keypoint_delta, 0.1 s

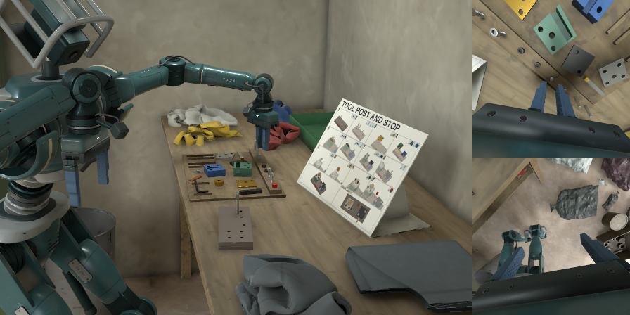R -289 460 1148, 0 100 0, -25 0 -97, 110. L 91 635 1975, 0 100 0, -61 1 79, 20. Base. Camera 1519, 0 32 95, 100 0 0

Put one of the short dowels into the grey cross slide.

R499500499501500500501499500 L500506500501499501501499501 B500500500
